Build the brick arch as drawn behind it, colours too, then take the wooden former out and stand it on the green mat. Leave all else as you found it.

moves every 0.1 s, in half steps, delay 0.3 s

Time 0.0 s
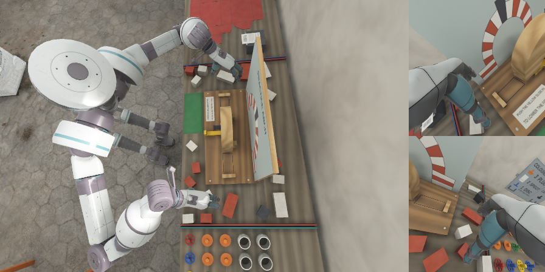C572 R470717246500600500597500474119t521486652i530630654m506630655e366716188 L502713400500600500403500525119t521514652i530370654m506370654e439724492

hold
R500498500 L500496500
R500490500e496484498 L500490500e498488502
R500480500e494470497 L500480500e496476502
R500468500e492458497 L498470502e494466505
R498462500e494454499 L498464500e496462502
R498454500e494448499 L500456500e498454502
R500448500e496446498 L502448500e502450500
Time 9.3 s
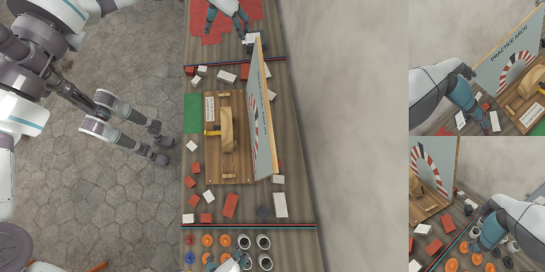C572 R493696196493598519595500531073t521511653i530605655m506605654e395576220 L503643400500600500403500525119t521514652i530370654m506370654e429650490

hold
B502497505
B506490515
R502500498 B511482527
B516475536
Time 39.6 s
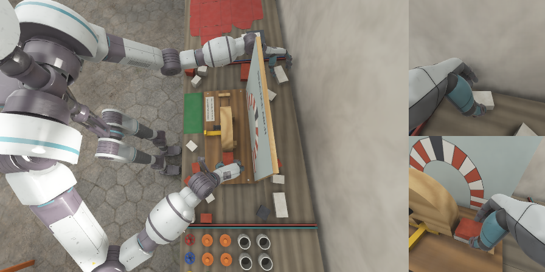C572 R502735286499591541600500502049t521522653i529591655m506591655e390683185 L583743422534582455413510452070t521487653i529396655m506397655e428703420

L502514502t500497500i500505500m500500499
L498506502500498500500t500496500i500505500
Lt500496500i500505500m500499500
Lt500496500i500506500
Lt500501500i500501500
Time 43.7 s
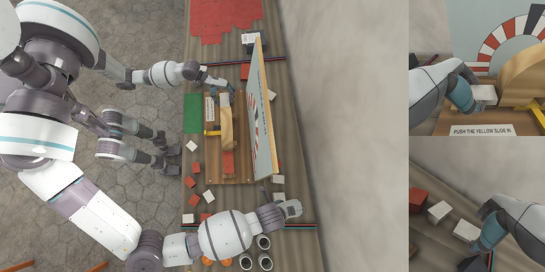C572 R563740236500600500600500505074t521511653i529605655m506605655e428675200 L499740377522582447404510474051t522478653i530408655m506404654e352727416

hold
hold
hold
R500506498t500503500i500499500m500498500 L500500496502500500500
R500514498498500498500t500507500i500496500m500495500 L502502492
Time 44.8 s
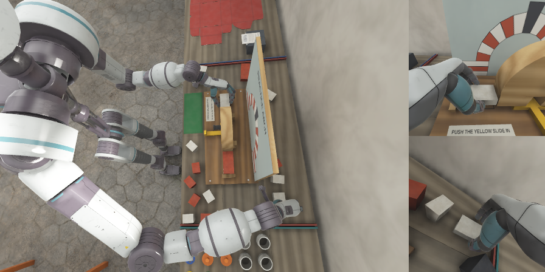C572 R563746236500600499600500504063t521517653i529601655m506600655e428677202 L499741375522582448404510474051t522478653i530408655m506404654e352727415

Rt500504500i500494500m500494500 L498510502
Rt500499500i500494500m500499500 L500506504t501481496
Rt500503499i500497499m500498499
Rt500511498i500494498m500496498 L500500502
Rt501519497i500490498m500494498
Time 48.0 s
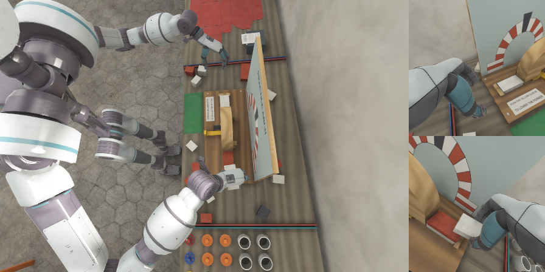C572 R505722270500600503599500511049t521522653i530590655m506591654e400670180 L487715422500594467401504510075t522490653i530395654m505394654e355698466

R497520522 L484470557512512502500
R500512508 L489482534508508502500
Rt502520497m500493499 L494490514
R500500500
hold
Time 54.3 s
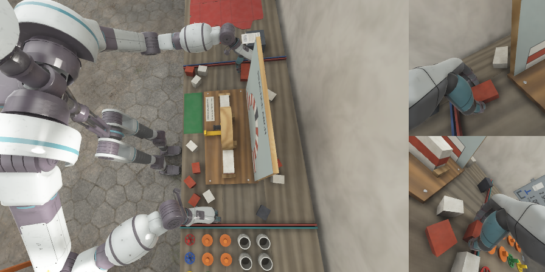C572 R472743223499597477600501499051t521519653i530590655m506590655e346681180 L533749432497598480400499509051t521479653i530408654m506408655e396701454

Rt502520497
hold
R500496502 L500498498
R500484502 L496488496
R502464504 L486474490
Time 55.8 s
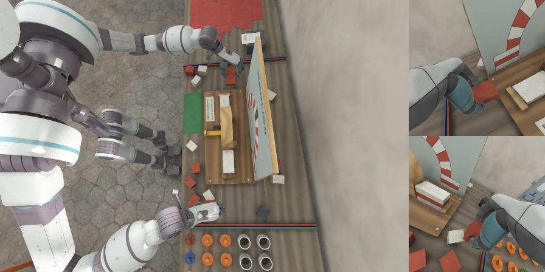C572 R480719238501599513600499500049t521521653i529590655m506590655e351678178 L508735415499598480400500505049t522478653i530409655m505409655e377704458

R549494589566498500500 L475484405500496502500
R547508591566500500500e524582575 L495494404498496502500
R549520591566500500500e523592591 L515504409498496500500
R545532591564500500500e521592603 L522514423498496500500
R541538587558500500500e521584605 L516520443
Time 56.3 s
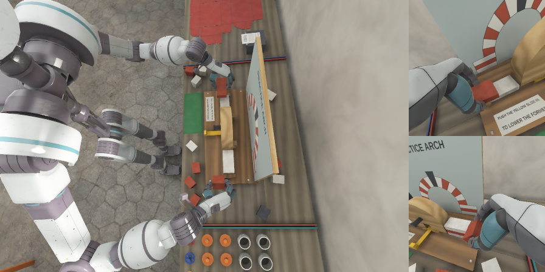C572 R492712262500578563600499502049t521521653i529590655m506590655e359691187 L496731393499598480400499501049t522478653i530409655m505409655e370710451

R532540577546500501500e517570598 L509518466500498500500
R520538559532500501500 L501518484
R511528540518502499500 L500508494
R505518522 L500502498
R500512510
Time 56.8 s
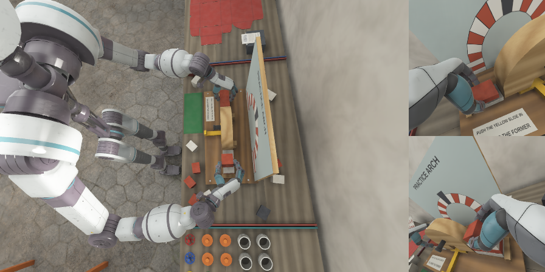C572 R502719284498540591600499502049t521521653i529590655m506590655e365712211 L500735378499598480400499498049t522478653i530409655m505409655e377717439

R498506502
hold
hold
R500498500
hold
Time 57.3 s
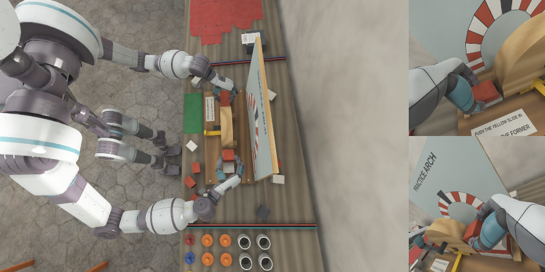C572 R503723288499536593600499501049t521521653i529590655m506590655e365716218 L500736378500598479400499498049t522478653i530409655m505409655e377717438

hold
R498504504 L500502496
R498506508502498500500 L500506492
R498510512 L498508490500502500500
R500508510502500500500 L498508492
L500504494
R498502502502500500500
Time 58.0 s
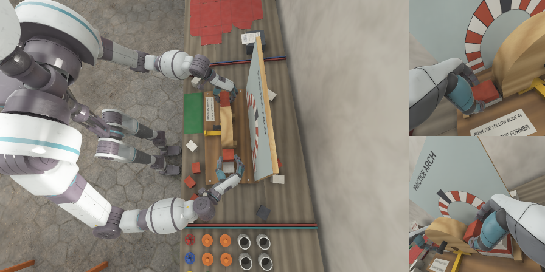C572 R502723289499536593600499502049t521521653i529590655m506590655e365716218 L500736377500598479400499498049t522478653i530409655m505409655e377717437

hold
hold
hold
R500500500498500500500t500510499i500493499m500497499 L500502500502500500500t500490499i499506499m500503499
Rt501500500i500499500m500499500 Lt499500500i500501500m500501500
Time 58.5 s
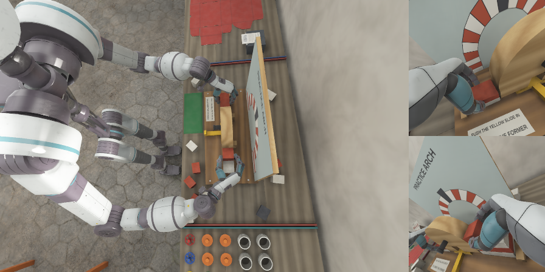C572 R502724291499534594600498502049t521521653i529590655m506590655e365717220 L500738376500598479400499499049t522478653i530409655m505409655e377718437

R500498500498500500500t500499500i500501500m500501500 L500500500502500500500t500501500i500499500m500499500
Ri500501500 Lm500499500
Rt500501500i500501500m500501500 Li500499500m500499500
Rt500499500i500501500m500502500 Lt500501500i500499500m500499500
R500496498t500496500i500505500m500505500 L500496502t500504500i500495500m500495500
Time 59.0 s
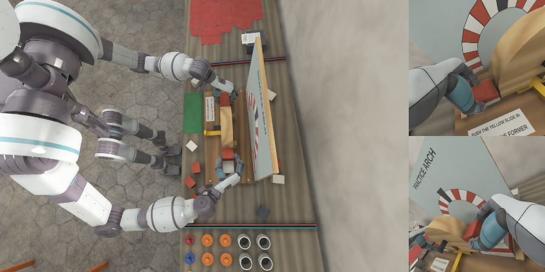C572 R502724291499535594600498502052t521519653i529591655m505591655e365717219 L500738376500598481400500499052t522480654i530408655m505408655e377718437

R500490492502500500500t501492500i500510500m500509500 L500490502498500500500t500508500i500491500m500492500
R497480478500500500500t501491500i500512500m500511500 L500474506498502500500t500509500i500490500m500490500
R491472462494500498500t500494500 L500460514498504500500t499507500i500491500m500491500
R476470443484500498500t500499500 L505450534500514502500
R460480431472498499500 L508454554500526504500
R444492422458498499500e453438413 L510466580500538506500
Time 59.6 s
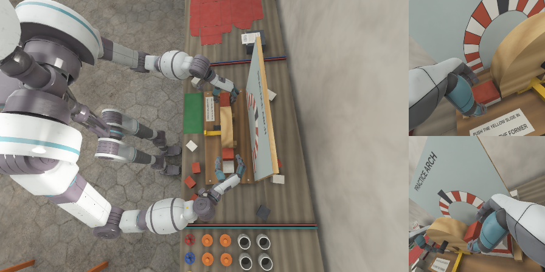C572 R502722288499536593600498502072t521510653i530603655m505603655e365716218 L500735377499598480400499500071t522489654i530397655m505398655e377717437

R433502420450498498500 L511476594498548508500
R427508418446498498500 L511482606498554510500e531426585
R427508420444496498500 L513480608500556510500e536428571
R427512418444496498500 L515484608502556508500e542434557
R425514416444498500500e438424446 L521486605504556504500e547440543
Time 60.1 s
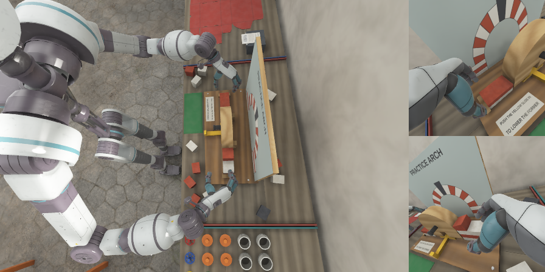C572 R489720268499563578600497503074t521510653i530605655m505605655e355703199 L502726394489598482404495529077t521491654i530394655m505394655e383706454

R423516416444498500500e435432458 L537494589506554498500
R425514418444498498500e435438470 L558500568508554490500
R423520418444498500500e431446480 L581514539509552482500
R425520416444498500500e432450488 L601516521509550474500
R429524420446500500500e441434478 L610520511507550470500
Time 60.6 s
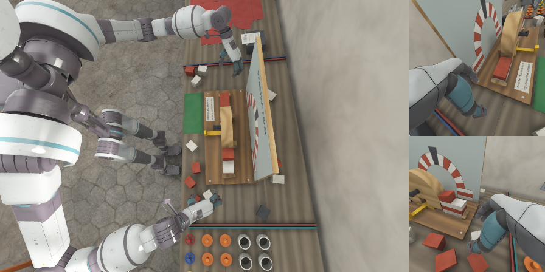C572 R470724246500592539600497506074t521510653i530605655m505605655e339684184 L507722419480598493429491570077t521491654i530394655m505394655e394690467

R436528430452500500500e447442484 L612522508505552466500
R452530447464500501500e460470497 L612524510501552466500
R469526465476500501500 L612520511499552464500
R485520482486500500500 L606520503495550466500
R494514494 L594524489497550470500
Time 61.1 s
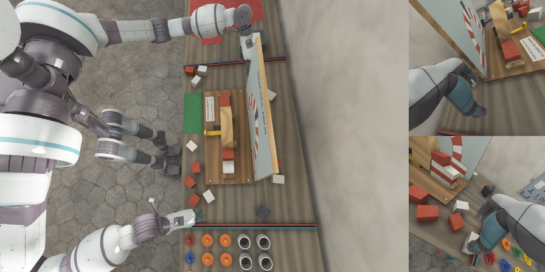C572 R453730225501600496600499508074t521510653i530605655m505605655e322669179 L534728425503600502467499594077t521491654i530394655m505394655e416686459

L567522460499546474500
R500502500 L540518431501542478500
L513518406505540482500
L503514394505536484500
L497518398506532486500
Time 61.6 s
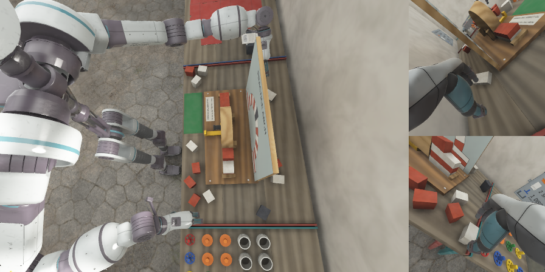C572 R450733222501599487600500508074t521510653i530605655m505605655e318669181 L557733420526596491510507599077t521491654i530394655m505394655e440677443

L495528412504526488500
L498528438502518490500
L499528464500512494500
L500520486
L500512496
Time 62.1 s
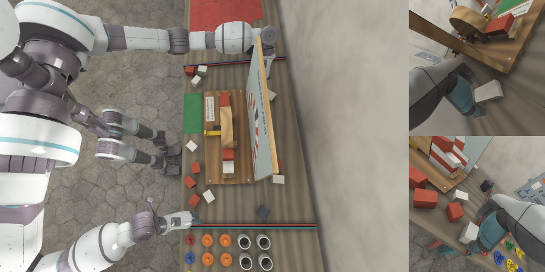C572 R450733221501599487600500508074t521510653i530605655m505605655e318669181 L558738396535592485539500592077t521491654i530394655m505394655e444681432

hold
hold
hold
R500510500t500504500i500499500m500496500 L500508502t500497500i500502500m501504500
R500522500t500506500i500497500m500495500 L500520502t500496500i500504500m501505500
R500536500m500495500 L500534502m500505500
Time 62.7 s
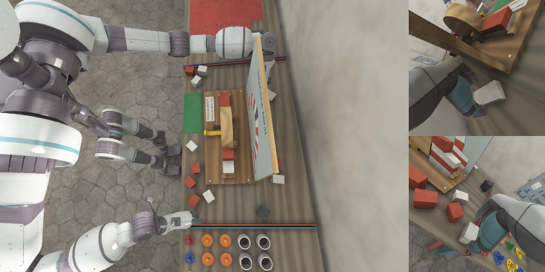C572 R450733222501599487600500508074t521510653i530605655m505605655e318669181 L558742393536592484542499591077t521491654i530394655m505394655e445682429

R502542500t500504500i500497500m500495500 L502538502500498500500t500497500i500504500m500506500
R500538502t500504500i500497500m500495500 L502534502t500497500i500505500m500506500
R500528500t500504500i500496500m500494500 L500526500t500497500m500506500
R500516500t500504500i500495500m500494500 L500514500500500500500t500497500i500505500m500501500
R500506500t500504500i500495500m500494500 Lt500497500i500505500
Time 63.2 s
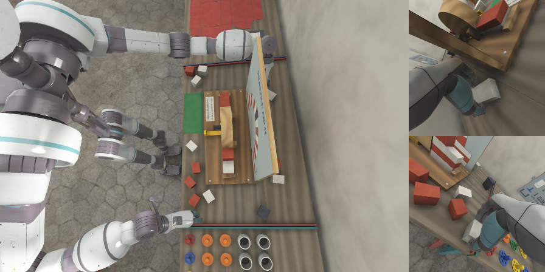C572 R450741222501599487600500508063t521517653i529602655m505598655e318671182 L558749393536592484541500591067t521487654i530399655m506401655e445683428

Rt500504500i500494500m500500499 Lt500496499i500506499m500500499
Rt500499500i500494500 Lt500496499i500506499
Ri500493500m500501500 Lt500495500i500505500
Rt500503499i500497499m500499500 Lt500501500i500499500
Rt501512498i500494498m500496499 Lt500494500i500503500m500503500
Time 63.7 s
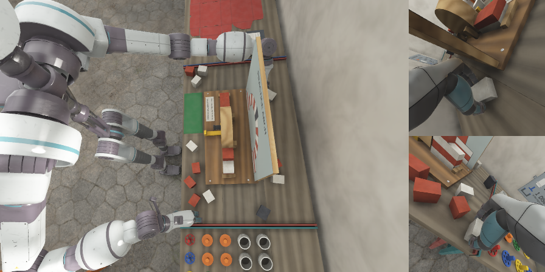C572 R450744222501599487600500508052t522521653i529594655m505593654e318673183 L558751393536592484541500591056t522481653i530407654m506403655e445683426

Rt501519497i500490498m501494499 Lt501486498i500507499m500505499
Rt501520497i500488498 Lt501481497i500511498m500506499
R500492500i500487498m500494499
R500480500e500494496 Lt501481497i499513498m500508499
R502462502502500500500e504488492 L498492502500498500500
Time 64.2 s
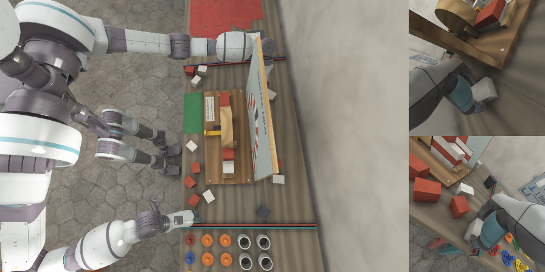C572 R450744222501599487600500508049t522522653i530591655m506592654e318673183 L558751393536592484541500591052t522478653i530409654m506404654e445683426

R506446508504500500500e511480484 L498480506500496500500
R517436519510500500500e525480479 L497468520500488502500t500481497
R529438535520500501500e535488477 L493464536498474506500
R544442549528500503500e553500478 L492462558498460508500
R554448562536502503500e565506480 L494468578496446508500e448514562
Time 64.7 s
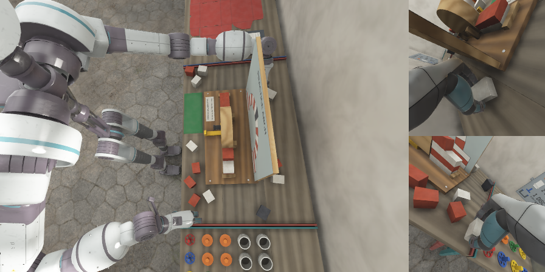C572 R451734223501600491600500507049t521522653i530591655m506592654e320670180 L558748395536592485538500593051t522479653i529410655m506405655e444684429

R560452570540502503500e570514486 L493470588494438508500e440514564
R562456572542504501500e570520492 L491470588494436506500e434516560
R562464574542502501500e568530502 L474472577494440506500
R564466576544502501500e570540512 L454470559494444502500
R565468580544502501500e567550520 L431462542494450500500
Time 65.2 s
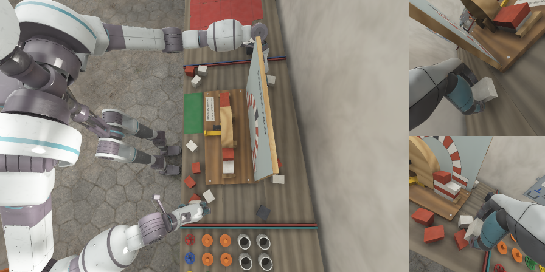C572 R463722238499598517600500506049t521522653i530591655m505592654e332671177 L557740412533594498498503600051t522479653i529410655m506405655e434686440

R565470580544502501500e563558530 L409460527494454498500
R565476582546502501500e561566542 L394460517496458498500
R565478584546502501500t503519497e558572552 L390458511496458496500
R565486584546502501500e556578562 L392460509496458496500
R567490586546502501500e554580572 L394464507496458498500e383518528
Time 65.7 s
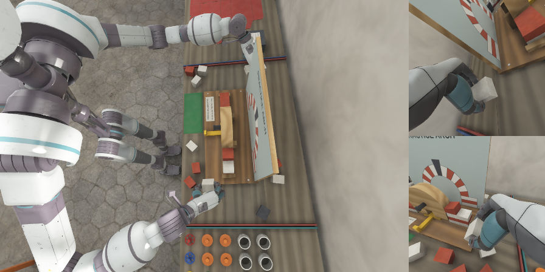C572 R480713259498585552600500504049t521522653i530591655m505592654e350681179 L541732425530595509453507588051t522479653i529410655m506405655e410693456

R565496584544504501500e550578578 L404466495496458498500e400524505
R560500578540504501500e544570579 L417474475500456500500e421538478
R546510567532502501500e532558571 L436488446504450502500e456558443
R532518549522502499500 L457498419506446504500e495576406
R519522531512502500500 L473504397508442504500e526586375
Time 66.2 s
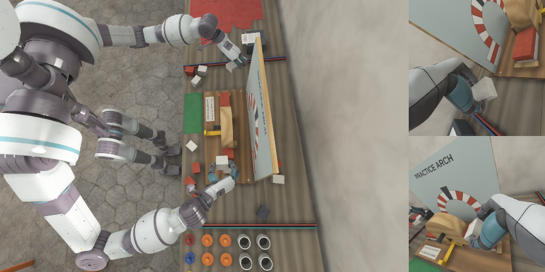C572 R498709284498556583600500502049t522523653i530591655m505592654e367703199 L513722426528594519422511561051t522479653i529410655m506405655e375700463

R506520514506502500500 L480506385510442506500t499481497i500512497e548582356
R500512504 L482508378510440508500
L484506378510440508500
L486510382508444508500
L489514390506450510500
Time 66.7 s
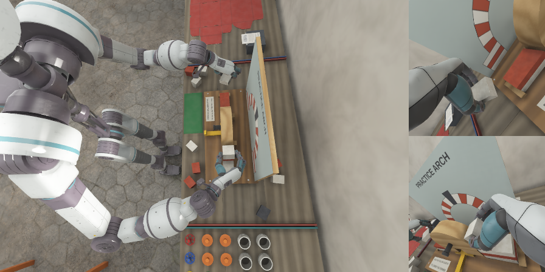C572 R502713292499547588600500502049t522523653i530591655m505592654e370709208 L504723403511593535402505517051t521479653i530410654m506405655e380719433

L491518408506460508500
L494524430504474506500
L497524456504486504500
L499520478
L502510492
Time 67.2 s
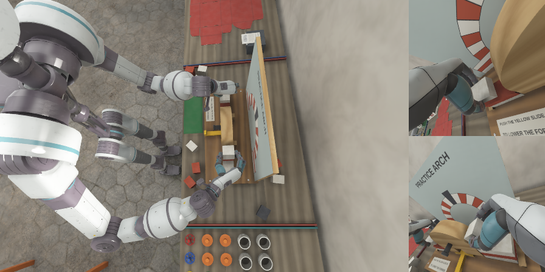C572 R502713292499547588600500502049t522523653i530591655m505592654e370709208 L500726380492591540402501479051t521479653i530410654m506405655e390725406

hold
hold
R500500500 L500498498
hold
hold
hold
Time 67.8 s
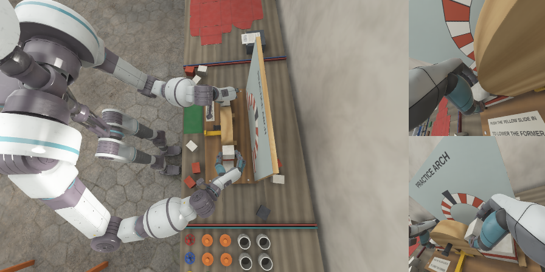C572 R502713292499547588600500501049t522523653i530591655m505592654e370709208 L500730376490591540403500475051t521479653i530410654m506405655e391726400

R498502502 L500500496
R498504504 L500502494
R498508506498500500500 L500506490502502500500
R498510506 L500508490504504500500
R498510506498502500500 L500508490
R498508504 L500504492502502500500
R498502502m501493498
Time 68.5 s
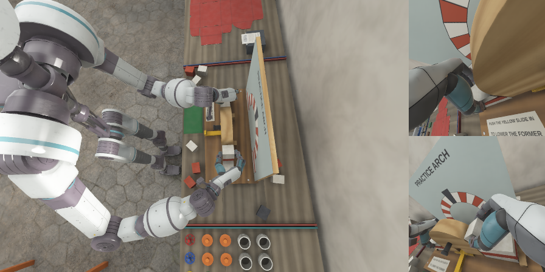C572 R502715293499548588600500502049t522523653i530591655m505592654e370710208 L500731375490591541403500476051t521479653i530410654m506405655e391726400

hold
L500500500
hold
hold
R500500502498500500500t501510499i500493499m500497499 Lt500490499i500506499m500504499
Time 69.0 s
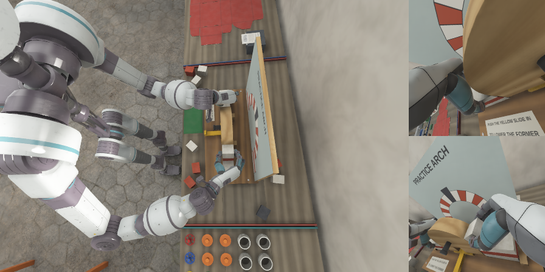C572 R502716294500548588600500501049t522522653i530591655m506592654e369710209 L500732374491590543403501477051t521479653i530410654m506405655e391726400

R500500502496500498500t501500500i500499500m500499500 L498498500498500500500t501500500i500501500m500501500
Rt500499500i500501500m500501500 Lt500501500i500499500m500499500
R498500500
Rt500500499i500501500m500501500 L500500500t499500500i500499500m500499500
Rt500499500i500501500m500501500 Lt500501500i500499500m500499500
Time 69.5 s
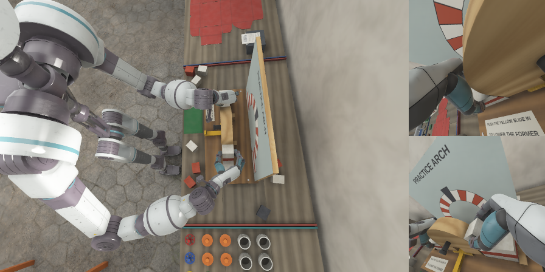C572 R502716294500550587600499501051t522521653i530592655m506592654e369710209 L500732374490590542403500477053t522480653i530409655m506404655e390726400

R500498498t500496500i500505500m500505500 L502494498t500504500i500495500m500495500
R500494496t500492501i500509500m500508500 L500488496502500500500t500508500i500490500m500492500
R500484488502500500500t500491500i500511500m500510500 L500472494502504500500t500508500i500489500m500492500
R497476478t500494500i500507500 L496462496502508500500t500505500m500496500e514494514
R489466462502506498500t500498500 L486456504500522500500
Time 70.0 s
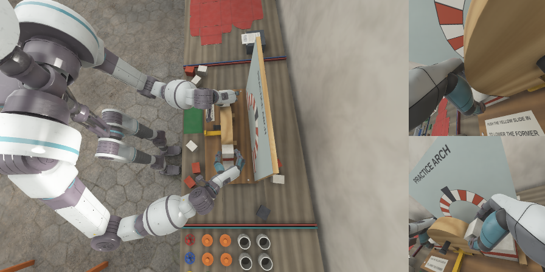C572 R502716294500550587600499501058t522518653i530596655m506597655e369710209 L500731374491590542403500477060t521483653i530405655m506400655e390726399

R474462449500514494500 L475464517498538500500
R456464435500526490500e405490485 L461476533498554500500
R440468428500534486500e374500506 L453484543498564500500
R432476424498538484500e359506528 L448490550496568500500
R436482428498538484500e363510546 L450492550496570500500
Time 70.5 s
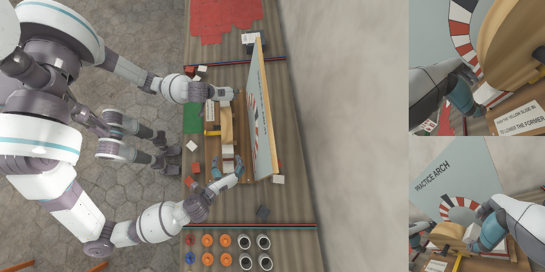C572 R498708283510549587599495491074t522511653i530605655m506605654e359706203 L496722376501590543400500502074t521490653i530396655m506395655e388725411

R448486442498530488500e390510551 L450494550496572502500
R463494457500522492500e421508546 L449500548496572504500
R483494477500512494500 L452502550496570504500
L452508552496570504500
L452508554496570504500
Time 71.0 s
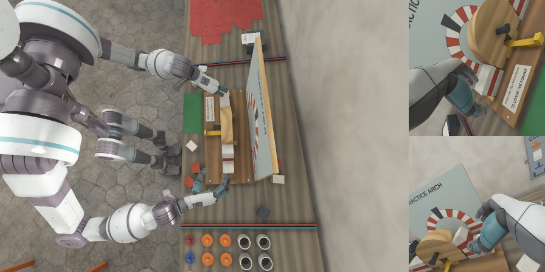C572 R485703267537548579593484466074t522511653i530605655m506605654e333708211 L486720386523591535416500555074t521490653i530395655m506395655e372716441

L452506554496570504500
L454508555496570504500e480346615
L456512557496570504500e491360590
L458516557498570504500e500386564
R500500500 L460518555500570504500e507418542
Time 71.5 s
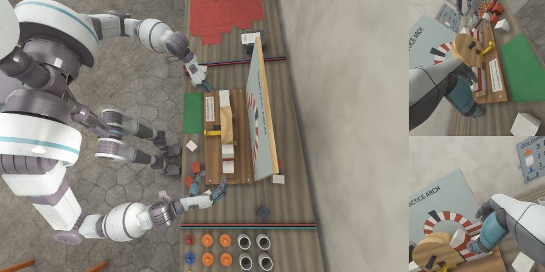C572 R484703266541547578591483462074t522511653i530605655m506605654e327708214 L474722398536592515463499593074t521490653i530395655m506395655e358685478

L462518555500570504500e511452522
L462522553498570504500e514478510
L464524551500568502500e520492503
L467528545502560502500e522502499
L477530535502544504500e520510495
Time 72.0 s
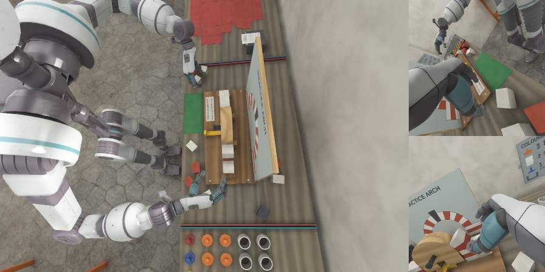C572 R484703265541547578591483462074t522511653i530605655m506605654e327708214 L462726412535593489530500595074t521490653i530395655m506395655e358658493

L487528522502528504500
L492522512502516502500
L496514504
hold
hold
